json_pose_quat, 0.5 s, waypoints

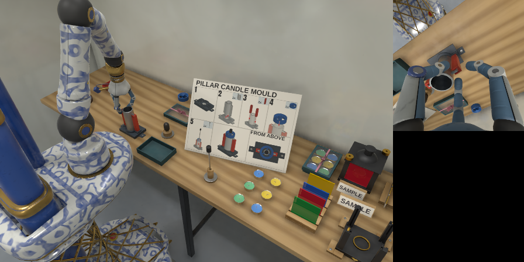R 356 175 119, -1 12 -99, 87 49 5, 37, tips 0 -28 146, 22 12 146, -23 13 146. Base. Camera -268 -789 885, 58 50 -65, 62 -79 -5
{"arm": {"position": [0.356, 0.175, 0.119], "rotation": [0.033, -0.501, -0.863, -0.048], "gripper": 0.037, "thumb": [0.000, -0.028, 0.146], "index": [0.022, 0.012, 0.146], "middle": [-0.023, 0.013, 0.146]}, "base": [0.000, 0.000, 0.000]}

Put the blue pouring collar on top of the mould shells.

{"arm": {"position": [0.406, 0.164, 0.179], "rotation": [0.028, -0.512, -0.858, -0.038], "gripper": 0.067, "thumb": [0.000, -0.041, 0.147], "index": [0.036, 0.021, 0.147], "middle": [-0.036, 0.021, 0.147]}}
